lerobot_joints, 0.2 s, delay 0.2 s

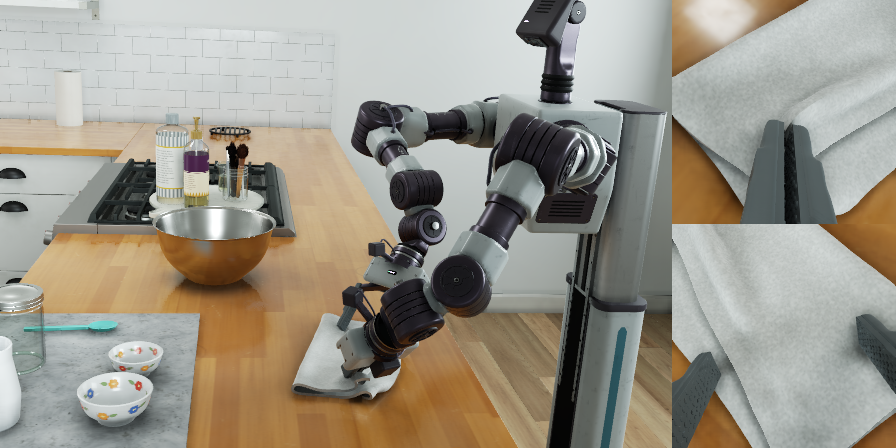R joints 92 -17 -110 95 -46 -40 -35, 454 275 931, 48 52 -71, 74 -67 1, 104. L joints -62 125 -9 75 37 47 -93, 513 444 934, 28 -63 -72, -91 -41 0, 4. Torso joints 741. Camera 681 1613 1510, -11 -96 -27, -99 10 5
{"right_j1.pos": 92.2, "right_j2.pos": -17.1, "right_j3.pos": -110.4, "right_j4.pos": 95.1, "right_j5.pos": -45.6, "right_j6.pos": -39.7, "right_j7.pos": -34.6, "right_grip.pos": 100, "left_j1.pos": -62.2, "left_j2.pos": 125.3, "left_j3.pos": -8.5, "left_j4.pos": 74.7, "left_j5.pos": 36.9, "left_j6.pos": 47.2, "left_j7.pos": -92.8, "left_grip.pos": 3, "t1.pos": 741.1}

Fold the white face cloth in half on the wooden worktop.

{"right_j1.pos": 92.1, "right_j2.pos": -17.1, "right_j3.pos": -110.5, "right_j4.pos": 94.9, "right_j5.pos": -45.4, "right_j6.pos": -39.4, "right_j7.pos": -34.8, "right_grip.pos": 100, "left_j1.pos": -58.7, "left_j2.pos": 125.8, "left_j3.pos": -10.2, "left_j4.pos": 75.6, "left_j5.pos": 36.3, "left_j6.pos": 48.5, "left_j7.pos": -92.0, "left_grip.pos": 0, "t1.pos": 740.9}
